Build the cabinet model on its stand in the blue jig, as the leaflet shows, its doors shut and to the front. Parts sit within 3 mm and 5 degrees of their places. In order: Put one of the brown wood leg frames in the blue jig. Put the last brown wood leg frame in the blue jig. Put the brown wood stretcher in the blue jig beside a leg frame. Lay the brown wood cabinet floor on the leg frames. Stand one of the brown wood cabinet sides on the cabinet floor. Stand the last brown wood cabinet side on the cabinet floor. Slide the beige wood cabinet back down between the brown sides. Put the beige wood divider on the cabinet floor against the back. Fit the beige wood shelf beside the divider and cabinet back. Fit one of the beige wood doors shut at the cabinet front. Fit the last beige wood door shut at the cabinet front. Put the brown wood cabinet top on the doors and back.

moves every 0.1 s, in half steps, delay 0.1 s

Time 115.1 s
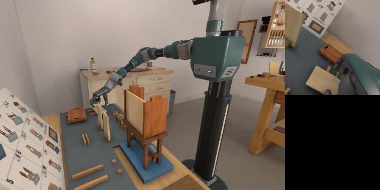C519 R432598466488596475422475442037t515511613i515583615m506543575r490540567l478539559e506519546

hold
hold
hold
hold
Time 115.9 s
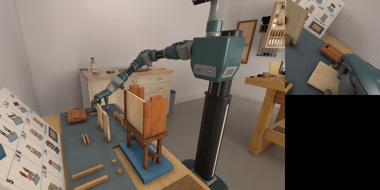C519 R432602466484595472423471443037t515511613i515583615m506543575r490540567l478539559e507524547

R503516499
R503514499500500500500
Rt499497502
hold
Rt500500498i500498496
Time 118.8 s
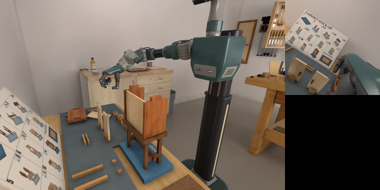C519 R458556430484594471422470446017t517524607i517567608m506544574r491540566l479539559e500520539

Rt500504500i500495500
R503498499t500504500i500495500
Rt500504500i500495500
Rt501504500i501495500
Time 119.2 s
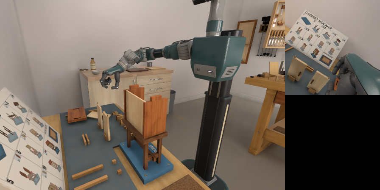C519 R458557430484594471422470446010t517528607i518561608m506544574r491540566l479539559e500520539

Rt501504500i501495500
Rt500504500i500495500
Rt500504500i501495500
Rt500504500i501496500
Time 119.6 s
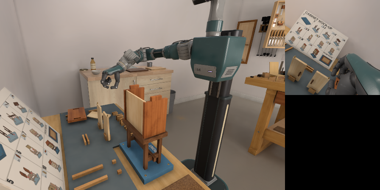C519 R458556430484594471422470446002t518533607i519555608m506544574r491540566l479539559e500520539

Rt500504499
R502502501t500499500i499508500
R492514509502492501500t500492500i498514499
R481530519503484499500t499486500i497518499
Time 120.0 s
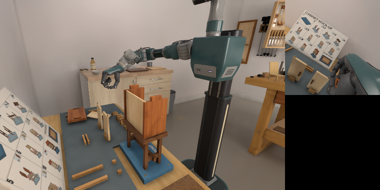C519 R458557430484594471422470446000t518537606i520553608m506544574r491540566l479539559e500520539

R474542528505476499500t498484500i497518500
R470548534507470500500t498486504i497517506
R469548532509468501500t497487507i498513507
R470546531509468501500t498491506
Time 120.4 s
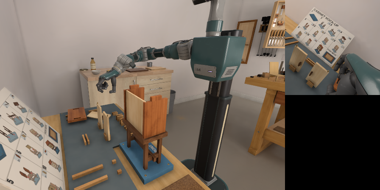C519 R452565436490596473432473432025t516519608i516576609m506544574r491540566l479539559e503519543

R472544527513470498500t500495503
R474544524515470498500
R476544521518470494500
R480544518519472493500
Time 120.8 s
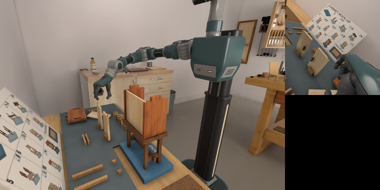C519 R445576443496598480449481416038t515511613i515583614m506544574r491540566l479539559e502520541

R482546515520472491500
R485550514520474491500
R488552512518476490500
R491550506517478491500
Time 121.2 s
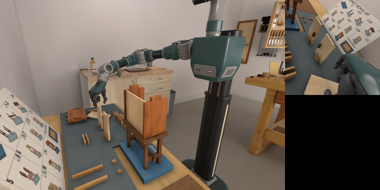C519 R441587447506600494467497406037t516511613i515583614m506544574r491540566l479539559e497524533

R496544502512482496500
R500534500508488498500e490510473
R502516501
R502502501
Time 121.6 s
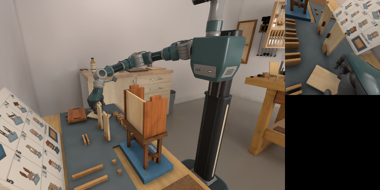C519 R439597449511599505480507402037t516511613i515583614m506544574r491540566l479539559e494528525

hold
hold
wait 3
R501498498
hold
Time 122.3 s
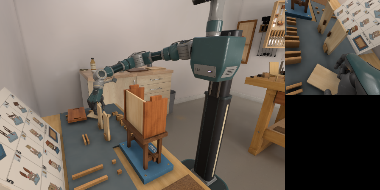C519 R439597449511599505481507402037t516511613i515583614m506544574r491540566l479539559e493528525

hold
R503500499
R503514502
R503528502498498499500
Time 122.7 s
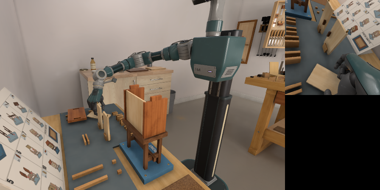C519 R439598449511599505481507402037t516511613i515583614m506544574r491540566l479539559e493528524

R503530499
R503524499
R503514499
hold
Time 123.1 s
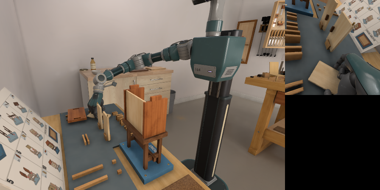C519 R439604449512599505482507402038t516511613i515583614m506544574r491540566l479539559e494531523

Ri500499500
Rt499500500
Rt499502500i500498500
Rt500505499i501495499m500500499r500501499l500500499
R503494499t500506499i501494499m500500497r500500497l500500497
R503472499500502500500
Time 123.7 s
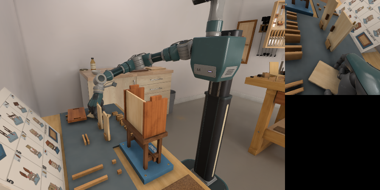C519 R439604449512599505481507402037t515512613i515583614m506544574r491540565l479539559e494531523

R505446499m500500497r500500497
R510420495497506501500t500504499i500496499m500500497r500500497l501501498
R516404489496510500500t500505499i500495499m500500497l501501498e502460524
R524398479496512500500i500494499m500500497r500500497l501501498e505458526
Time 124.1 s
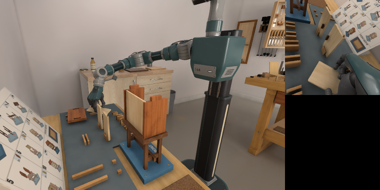C519 R440591448512599503478505403034t515513612i515580614m506544570r491540561l479540556e494527526

R534400471495512501500t501506499m500500497l500500498e504464521
R541406464493512500500m500500497r499501497l500500498e506470520
R544410461493514500500m500500497l500500498
R550416456493516500500t500506499m500500497l500501498
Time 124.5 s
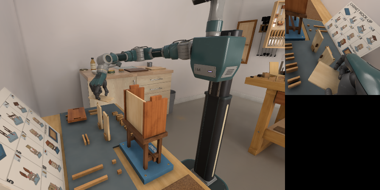C519 R447570441511599497469501405034t516513612i515580614m506544566r490540558l479540553e495518532

R553420450493516500500
R557424448493516500500i501494499m500501498r500501499
R559428445492516502500
R563434442492518502500
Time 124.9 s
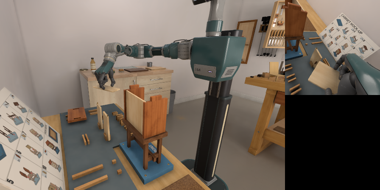C519 R459553430509599490457495410034t515513612i515580614m506544563r490541557l478541552e495514533

R565438439492518502500r500501499l500501499
R564440436492518502500e481478465
R566444433492520502500e477474456
R567450431492522505500
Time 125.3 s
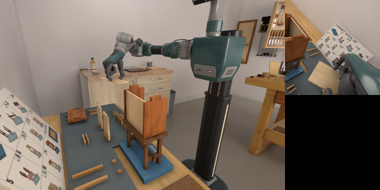C519 R472539417506598483445489417034t515513612i515580614m506545563r490542556l478542551e492510527

R568454429492522505500
R569458427491520504500
R571462426491520504500
R570468423491522506500
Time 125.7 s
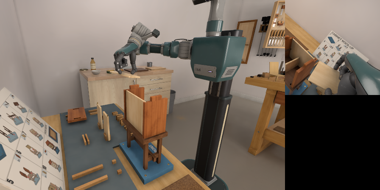C519 R486530401499597477433482428034t515513612i515580614m506545563r490542556l478542551e487505512

R570476419493522508500e488470385
R570484416494520506500
R567494417494520506500
R559510419494518506500
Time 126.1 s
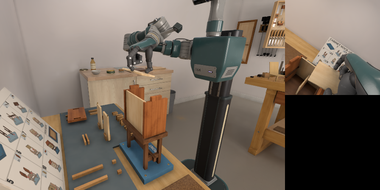C519 R501525383491596472424475440034t515513612i515580614m506545563r490542556l478542551e484499486

R550526425494516506500
R533538450495510504500e516514430
R516540477498506503500e507516469
R506524494e501512491
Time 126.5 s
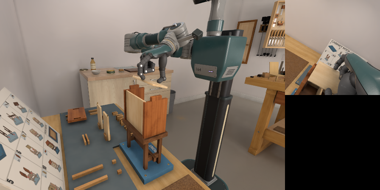C519 R509531369484594470419471449034t515513612i515580614m506545563r490542556l478542551e488500464

R504508500e502504497
hold
R503500499500500500500
hold
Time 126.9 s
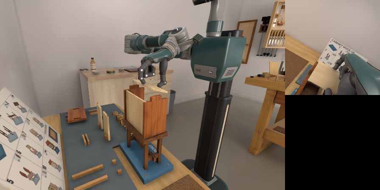C519 R509533369484594470419470450034t515513612i515580614m506545563r490542556l478542551e488502463

R503506502497498501500
R505510503
R505506503t499506499r500501500
hold
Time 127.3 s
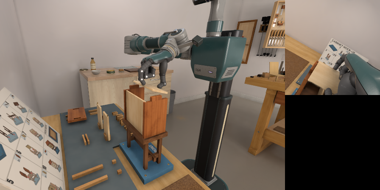C519 R509535369484594469419469450034t515513612i515580614m506545563r490542556l478542551e488502464

hold
R503500499
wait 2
R503500499
hold
R503500499
hold
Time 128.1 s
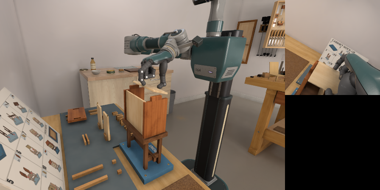C519 R509535370484594469419469450034t515513612i515580614m506545563r490543556l478542551e488503464

hold
R503500499500502504500
R503500499498504508500
hold
hold
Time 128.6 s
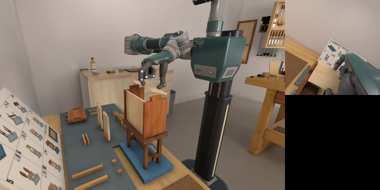C519 R509535369480593468419466451034t515513612i515580614m506545563r490543556l478542551e488503463

R503500499
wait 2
R505504499
R507508500501498503500
R504512500
